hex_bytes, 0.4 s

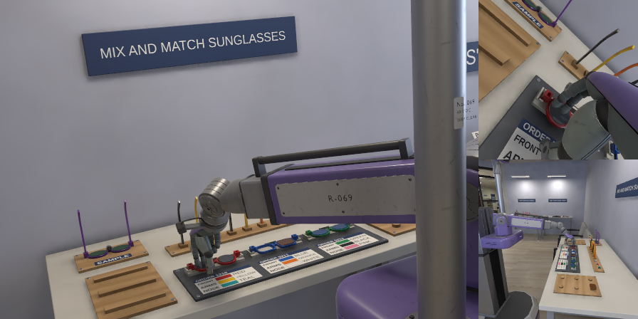R -136 505 1103, 0 100 3, -41 -3 91, 47, tips 14 16 122, 24 79 122, 7 78 122, -9 31 78, -18 32 70. Base. Camera 534, -2 22 97, 99 10 0

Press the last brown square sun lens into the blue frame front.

50D8B863D8008008007258008008008008008007F37FB7FB800800800800800800800800800
